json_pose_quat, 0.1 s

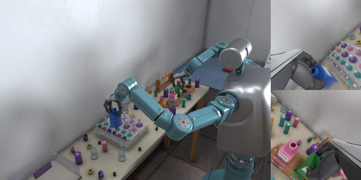R 525 -102 902, -5 5 -100, 100 1 -5, 39, tips 15 19 124, 20 72 125, 5 72 125. L 540 549 1057, 0 0 -100, -100 2 0, 39, tips 15 -19 124, 21 -72 126, 4 -73 125. Base. Camera -172 1290 1784, 53 -68 -50, -80 -60 -2
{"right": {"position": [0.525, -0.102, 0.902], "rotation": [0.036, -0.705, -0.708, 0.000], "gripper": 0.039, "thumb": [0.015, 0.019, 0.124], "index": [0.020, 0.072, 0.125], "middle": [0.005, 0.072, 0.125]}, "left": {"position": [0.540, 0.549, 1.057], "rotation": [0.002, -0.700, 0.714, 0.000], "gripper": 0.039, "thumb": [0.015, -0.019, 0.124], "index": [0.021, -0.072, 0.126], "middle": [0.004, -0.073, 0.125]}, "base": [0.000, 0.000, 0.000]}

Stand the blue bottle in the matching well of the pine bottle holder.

{"right": {"position": [0.523, -0.101, 0.897], "rotation": [0.018, -0.706, -0.708, -0.001], "gripper": 0.024, "thumb": [0.016, 0.040, 0.119], "index": [0.019, 0.059, 0.123], "middle": [0.005, 0.064, 0.123]}, "left": {"gripper": 0.024, "thumb": [0.017, -0.039, 0.120], "index": [0.020, -0.059, 0.122], "middle": [0.004, -0.066, 0.123]}}
